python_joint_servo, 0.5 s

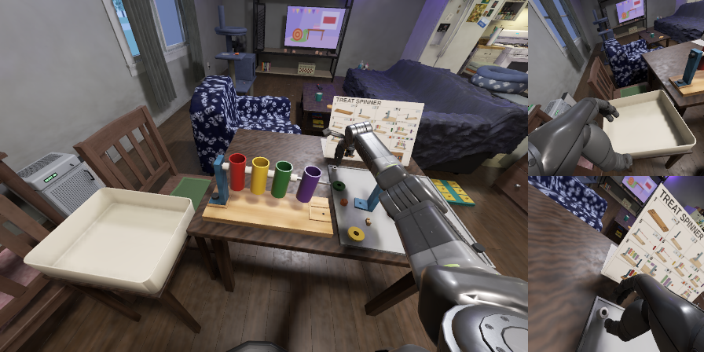R joints 68 46 -37 39 38 -59 26, 631 -609 72, 0 0 -100, 78 -63 0, 33, tips 15 23 125, 24 71 125, 6 71 125, -10 41 66, -21 39 59. L joints 72 72 -41 85 100 -79 3, 505 409 277, -8 -34 -94, -97 25 0, 68, tips 15 -5 124, 24 -88 125, 6 -88 126, -10 -40 66, -21 -39 60. Torso joints 234. Base. Head -21 37. Camera 122 -32 579, 68 -29 -67, -36 -93 4
right.servo_j([1.178, 0.800, -0.654, 0.674, 0.671, -1.028, 0.451])
right.gripper.move(0.033)
right.move_thumb(0.015, 0.023, 0.125)
right.move_index(0.024, 0.071, 0.125)
right.move_middle(0.006, 0.071, 0.125)
right.move_ring(-0.010, 0.041, 0.066)
right.move_little(-0.021, 0.039, 0.059)
left.servo_j([1.251, 1.258, -0.712, 1.484, 1.754, -1.376, 0.047])
left.gripper.move(0.068)
left.move_thumb(0.015, -0.005, 0.124)
left.move_index(0.024, -0.088, 0.125)
left.move_middle(0.006, -0.088, 0.126)
left.move_ring(-0.010, -0.040, 0.066)
left.move_little(-0.021, -0.039, 0.060)
torso.move(0.234)
base.move(0.000, 0.000, 0.000)
head.move(-0.374, 0.641)

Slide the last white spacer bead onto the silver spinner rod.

right.servo_j([1.165, 0.735, -0.648, 0.522, 0.670, -0.910, 0.400])
right.move_ring(-0.010, 0.041, 0.065)
left.servo_j([1.251, 1.259, -0.712, 1.485, 1.755, -1.376, 0.047])
left.gripper.move(0.069)
left.move_thumb(0.015, -0.004, 0.124)
left.move_index(0.024, -0.089, 0.125)
